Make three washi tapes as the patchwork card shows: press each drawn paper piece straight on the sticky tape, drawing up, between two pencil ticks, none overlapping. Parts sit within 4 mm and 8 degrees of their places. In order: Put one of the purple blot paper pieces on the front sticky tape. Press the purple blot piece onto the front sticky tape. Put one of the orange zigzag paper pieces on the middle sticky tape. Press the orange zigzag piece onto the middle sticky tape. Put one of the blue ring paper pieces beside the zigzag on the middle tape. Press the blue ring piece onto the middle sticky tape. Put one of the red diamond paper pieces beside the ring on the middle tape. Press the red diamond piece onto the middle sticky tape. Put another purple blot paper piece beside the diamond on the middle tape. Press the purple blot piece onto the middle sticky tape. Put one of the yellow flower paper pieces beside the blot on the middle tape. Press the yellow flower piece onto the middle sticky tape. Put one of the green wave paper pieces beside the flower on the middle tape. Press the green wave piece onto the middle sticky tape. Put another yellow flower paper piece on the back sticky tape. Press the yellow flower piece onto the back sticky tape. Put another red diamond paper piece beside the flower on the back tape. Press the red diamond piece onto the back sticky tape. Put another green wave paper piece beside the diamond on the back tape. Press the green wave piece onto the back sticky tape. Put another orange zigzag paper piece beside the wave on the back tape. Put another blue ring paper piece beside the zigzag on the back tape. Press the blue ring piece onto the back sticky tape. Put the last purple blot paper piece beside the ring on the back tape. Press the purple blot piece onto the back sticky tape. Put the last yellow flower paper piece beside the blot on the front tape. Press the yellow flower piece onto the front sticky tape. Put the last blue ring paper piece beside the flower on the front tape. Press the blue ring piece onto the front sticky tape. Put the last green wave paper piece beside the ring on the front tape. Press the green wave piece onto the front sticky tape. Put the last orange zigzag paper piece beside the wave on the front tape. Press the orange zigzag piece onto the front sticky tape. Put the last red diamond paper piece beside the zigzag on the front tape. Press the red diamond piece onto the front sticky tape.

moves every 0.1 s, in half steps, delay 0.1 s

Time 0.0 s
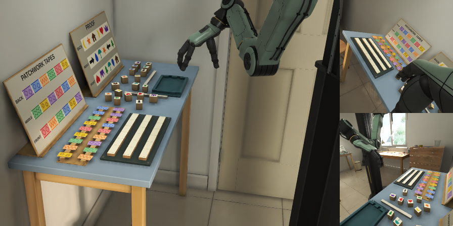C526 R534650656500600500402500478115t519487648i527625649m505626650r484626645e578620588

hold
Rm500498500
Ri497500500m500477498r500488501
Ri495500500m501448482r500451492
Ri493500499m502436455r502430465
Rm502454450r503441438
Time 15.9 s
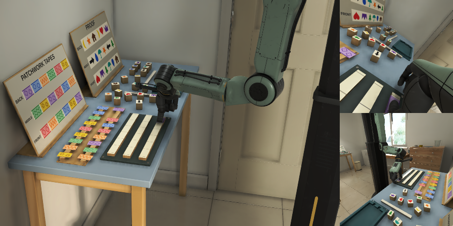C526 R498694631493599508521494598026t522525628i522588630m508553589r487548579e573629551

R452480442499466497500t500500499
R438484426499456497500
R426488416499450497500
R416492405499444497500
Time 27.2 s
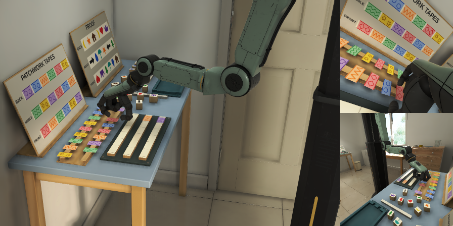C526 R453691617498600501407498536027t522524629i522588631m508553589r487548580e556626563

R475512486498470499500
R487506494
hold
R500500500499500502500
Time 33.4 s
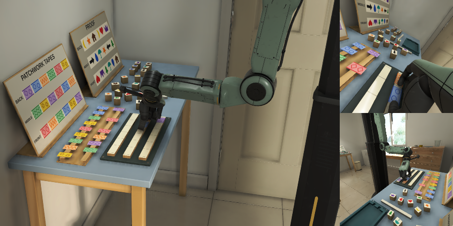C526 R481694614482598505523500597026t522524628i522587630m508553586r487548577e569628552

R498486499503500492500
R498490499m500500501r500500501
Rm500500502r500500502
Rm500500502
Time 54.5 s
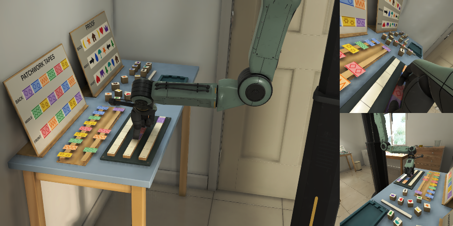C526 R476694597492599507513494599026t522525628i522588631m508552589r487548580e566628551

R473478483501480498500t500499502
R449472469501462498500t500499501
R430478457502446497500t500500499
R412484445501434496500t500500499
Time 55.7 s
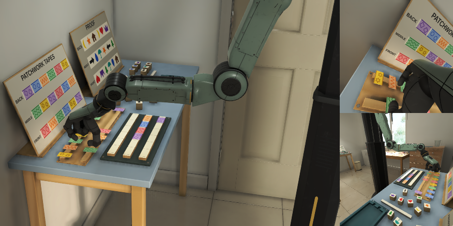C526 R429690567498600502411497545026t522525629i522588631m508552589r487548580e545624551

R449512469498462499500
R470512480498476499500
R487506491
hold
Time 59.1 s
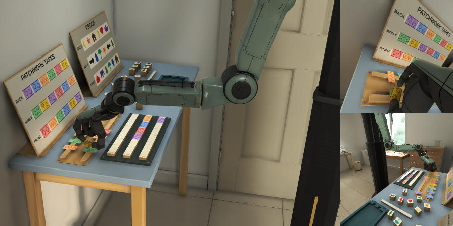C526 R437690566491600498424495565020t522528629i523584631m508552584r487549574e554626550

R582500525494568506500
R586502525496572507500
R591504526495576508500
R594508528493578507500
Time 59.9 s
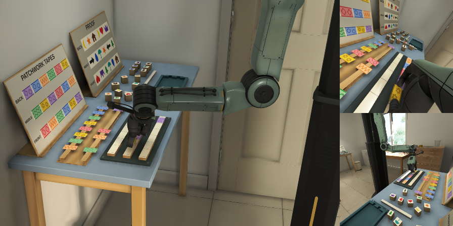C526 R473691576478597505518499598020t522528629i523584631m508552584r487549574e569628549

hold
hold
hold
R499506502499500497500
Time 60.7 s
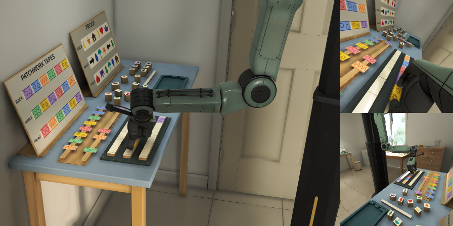C526 R473694577481598505521499598020t522528629i523584630m508552584r487549574e567628549

R503502499
hold
R500502500
Ri500498500
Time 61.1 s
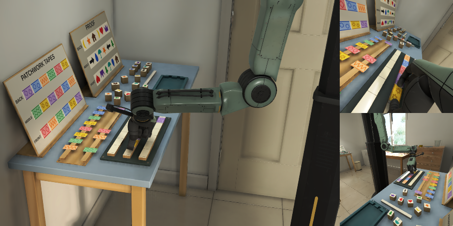C526 R473694577481598505521499598020t522528629i523584630m508552584r487549574e567628549

Rt501500500i500499500
Rt500499500i500501500
hold
Rt500498500i500502500
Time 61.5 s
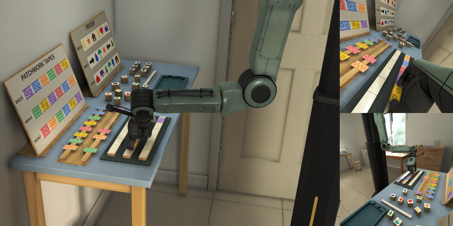C526 R473694577481598505521499598021t522528629i523584630m508552584r487549574e567628549

hold
Rt500496500i500504500
Ri499504500
hold
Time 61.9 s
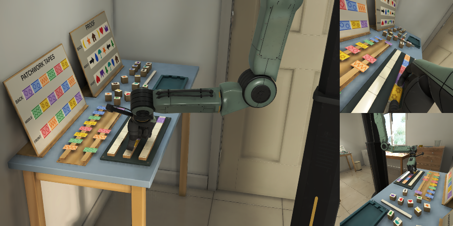C526 R473694577481598505521499598025t522525628i523587630m508552584r487549574e567628549

hold
R500498500
R500492500501502496500
R500486500501502491500t500501500m500500502r500500501
R498490499i500499500m500500504r500499503
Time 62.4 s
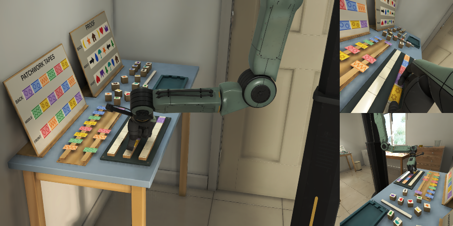C526 R473694577482598505521499598028t522524628i522589630m508552584r487549574e566628549

R498496499501500498500m500500504r500499504
R500500500m500500503r500499504
Rm500500502
R501500506501500498500
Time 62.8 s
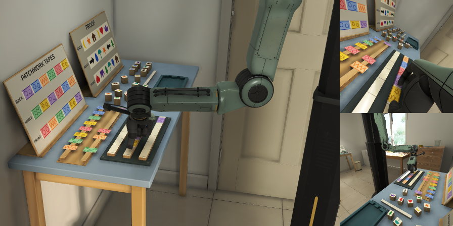C526 R473692577485599506522497598027t522524628i522588630m508552588r487548578e565628549

R504500531501500491500m500500501
R507502552503500485500
R504504538502500489500
R500508514
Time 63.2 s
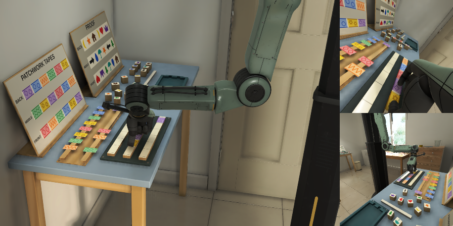C526 R474693583491599507521495598026t522524628i522588630m508552589r487548579e563628549

R499510502
R501510498
R501508498
hold
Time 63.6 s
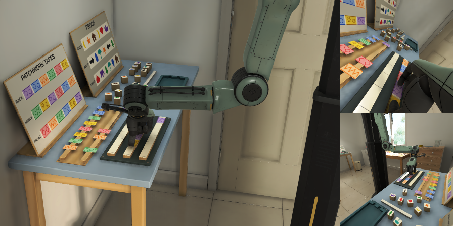C526 R474694585492599507521495598026t522525628i522588630m508552589r487548579e562628549

hold
R492490495501488498500t500499502
R478474490502470497500
R457470482502448497500
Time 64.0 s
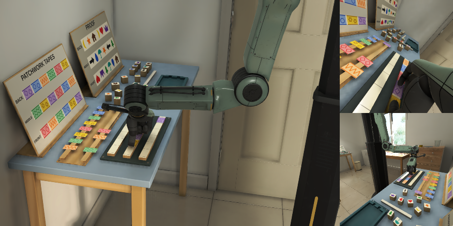C526 R474694585492599507520495598026t522525628i522588630m508552589r487548579e562628549

R444478476501432496500
R441488473501426496500t500500499
R442494476501424496500
R442498476499426497500
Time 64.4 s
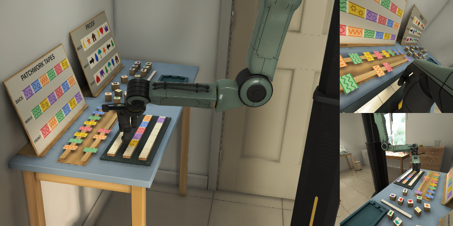C526 R463689579494600504471494596026t522524629i522588630m508552589r487548579e565628549

R446500477499432497500
R450502477501438498500
R452504478498440499500
R453508481498442499500
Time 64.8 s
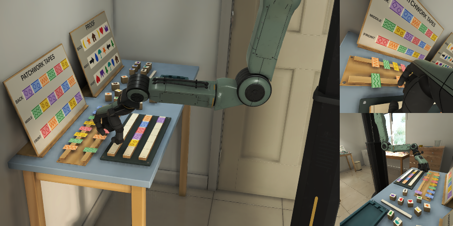C526 R452689575496600502431496573026t522525628i522588630m508552589r487548579e564628550

R453508481498444499500
R455510480499446497500
R462512485498454499500
R472514489498466499500
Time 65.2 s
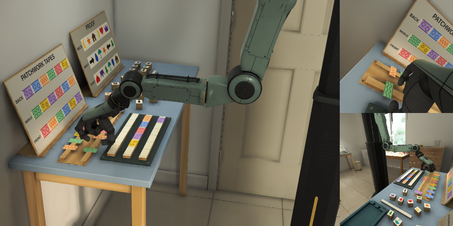C526 R441691570498600501405498532026t522525628i522588630m508552589r487548579e557627552

R486510493498480499500
hold
hold
hold
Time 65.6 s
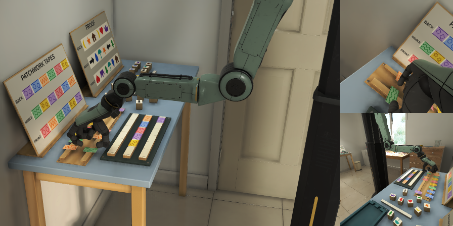C526 R437693568499600500401499515026t522525628i522588630m508552589r487548579e552626554

R501514498
R501526498
R498520499
R496506499
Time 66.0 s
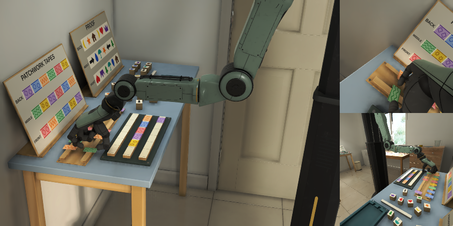C526 R437696568499600500401499515026t522525628i522588630m508552589r487548579e552626554

R500502500
hold
R500500500
hold
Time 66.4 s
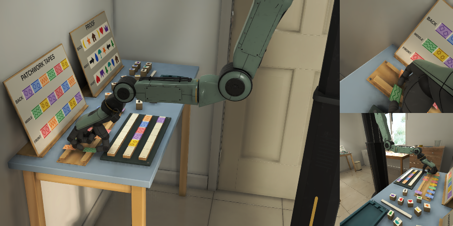C526 R437697568499600500401499515026t522525628i522588630m508552589r487548579e552626554

Rt500501500i500498500
Rt500505500i500495500
hold
Rt500504500i500495500
Rt500499500i500499500
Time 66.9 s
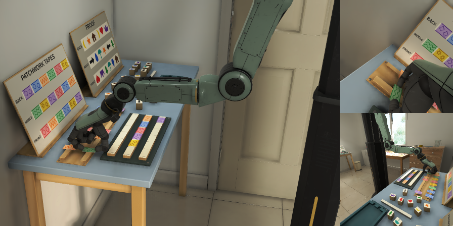C526 R437697568499600500401499516021t522528628i522584630m508552589r487548579e552625554

Rt500499500m500500498r500501498
Rm500500496r500501497
R500500500r500500497
R500498500t500502500i500498500m500500497r500500497
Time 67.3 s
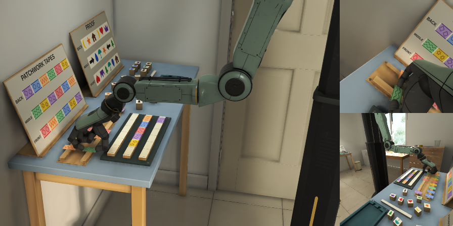C526 R437697568499600500401499516022t522527629i523583630m508552587r487549577e552625554

R500496500m500500498
R503492499500502500500
R510482499499514502500i500497499m500500499
R520472499498528503500t501502499
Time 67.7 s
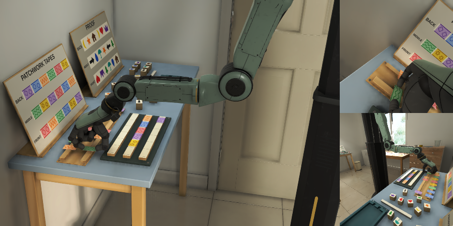C526 R437696568499600500401499516021t522528629i523583631m508552584r487549575e552626554

R530474498497538505500
R535484497496546507500
R538488496496550507500
R538492496497552505500
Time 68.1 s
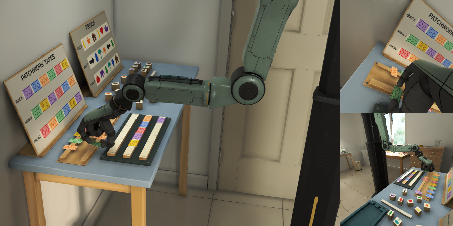C526 R444690567494600498412496547020t523528629i523583631m508552584r487549575e560627551

R538496496497552505500
R539496495496554507500
R541498496496554507500
R544500495494558506500
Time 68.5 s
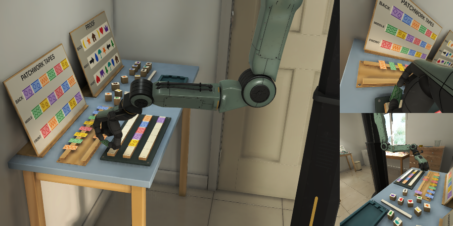C526 R452689566488599498438494578020t523528629i523583631m508552584r487549575e567628549

R547504495494562506500
R548504493494564506500
R550506492494568506500
R550510492494570506500
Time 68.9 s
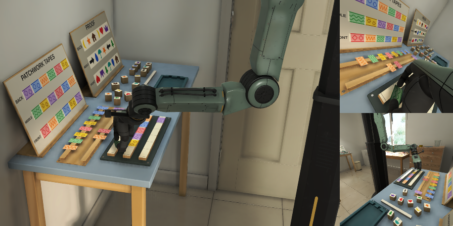C526 R463689565481598500481496598020t523528629i523583631m508552584r487549575e569628548

R542514494495558504500
R531514496496542502500
R517510497497524501500
hold
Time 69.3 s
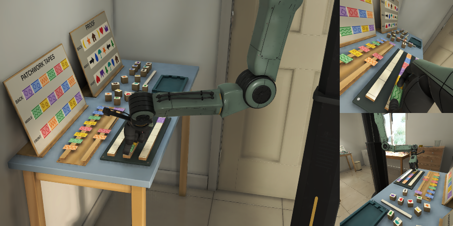C526 R470691565478597505517499598020t523528629i523583631m508552584r487549575e566628547

hold
hold
R496508502498498489500
R493514503496498481500
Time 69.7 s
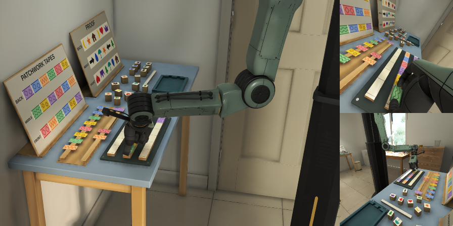C526 R471692564478597505521499598020t523528629i523583631m508552584r487549575e565628547

R493512503
R497508501498500496500
hold
R503502499500500500500
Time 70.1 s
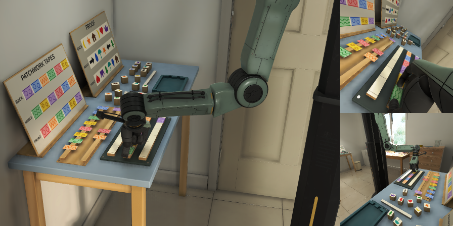C526 R470694565487599503520500598020t523528629i523583631m508552584r487549575e560627546

hold
R500504500
hold
R500500500
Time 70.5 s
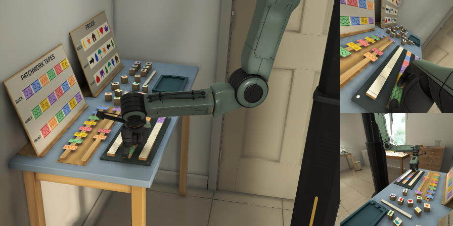C526 R470694565487599503520500598020t523528629i523583630m508552584r487549575e560627546

hold
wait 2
R500500500
hold
hold
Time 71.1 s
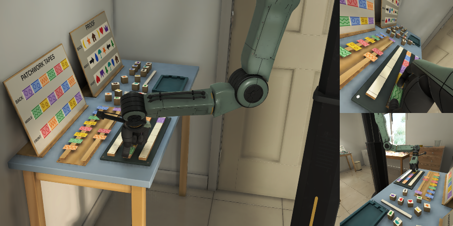C526 R471694565487599503520500598020t523528629i523583631m508552584r487549575e560627546

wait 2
Ri500498499
Rt500499500i500501500m500500503r500500502
Rt499497500i499504500m500500505r500499505
Rt499496501i499505500m500500505
Rt500497500r500500503
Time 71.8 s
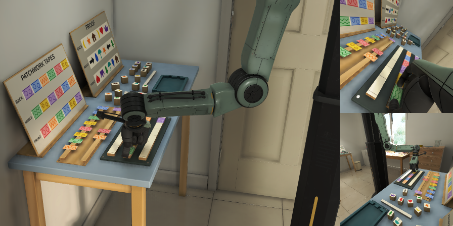C526 R470694565487599503520500598022t522527629i522584630m508552587r487549577e560627546

hold
R500496500502500501500
R500490500505500503500
R500490500505500503500
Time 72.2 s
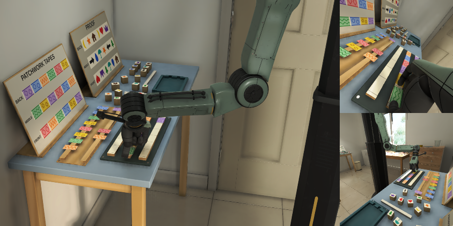C526 R470694565487599504520499598027t522524629i522588630m508552589r487548580e560627546

hold
hold
R501500506
R505500529503502492500
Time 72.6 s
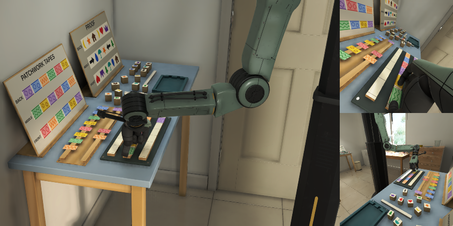C526 R470693565485599506520497598027t522524629i522588630m508552589r487548580e561627546

R510500550503502485500
R506504538502500489500
R501508513502500497500
R500510500
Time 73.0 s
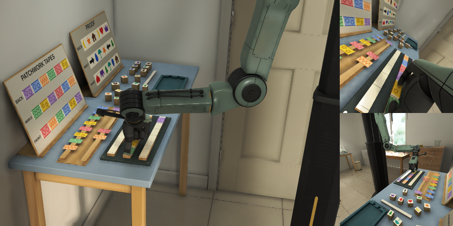C526 R472693572492599507521495598027t522524629i522588630m508552589r487548580e559627547

R501510498
R500508500
hold
hold
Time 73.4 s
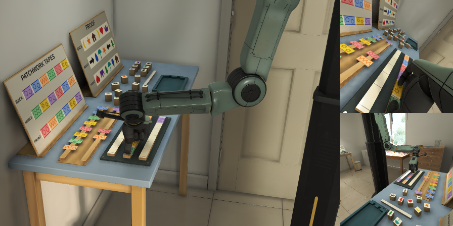C526 R472694572492599508521494598026t522525628i522588630m508552589r487548580e559627547

Rt500499502
R501504503501498498500
R490490512501486498500
R477476528501472498500
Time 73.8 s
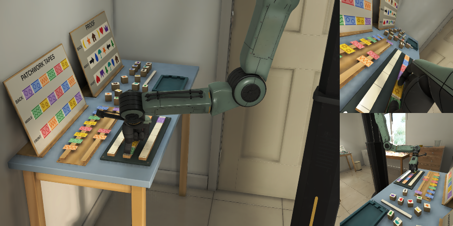C526 R472694573492599507520494598026t522525628i522588630m508552589r487548580e559627547

R458474546502456497500
R447478559502442497500t500500499
R446486560502438497500
R450494555501442498500
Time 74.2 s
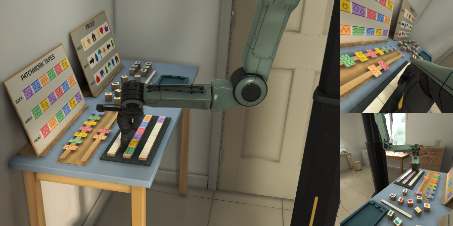C526 R465690580493600506494494600027t522524629i522588630m508552589r487548580e561627549

R452498552501446498500
R453498550501446498500
R454498549501450498500
R458500546500454500500
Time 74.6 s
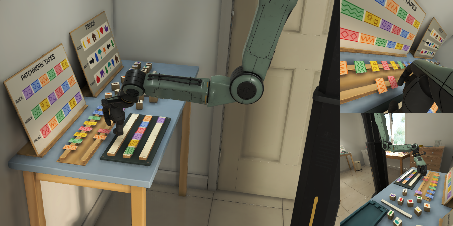C526 R453689593495600503448495585027t522524628i522588630m508552589r487548580e560627553

R460504543500454500500
R460504543500454500500
R460502543501456498500
R457504544501456498500
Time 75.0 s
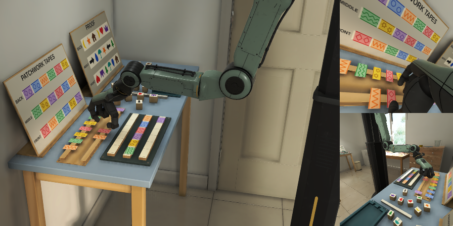C526 R444689603496600501421496562027t522524628i522588630m508552589r487548580e553626558

R457508544499456497500
R460508543498456499500
R464508541498460499500
R468512534500464500500
